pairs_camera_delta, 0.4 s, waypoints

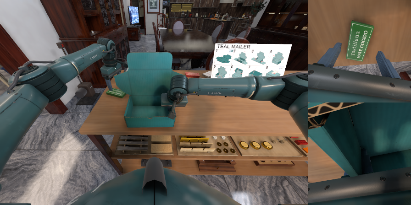R 87 30 547, 0 42 91, -100 1 0, 9. L -232 -109 615, -6 73 68, -36 62 -70, 81. Base. Head 0 42. Camera 1225, 0 -75 -67

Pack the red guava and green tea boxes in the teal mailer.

R: position x=-1 y=+9 z=+9 rotation rx=+0.1 ry=+0.1 rz=+0.0 grip=-2 | L: position x=-10 y=+37 z=+45 rotation rx=-0.1 ry=+0.0 rz=+0.0 grip=+8 | base forward=+0 left=+0 turn_left=+0.0
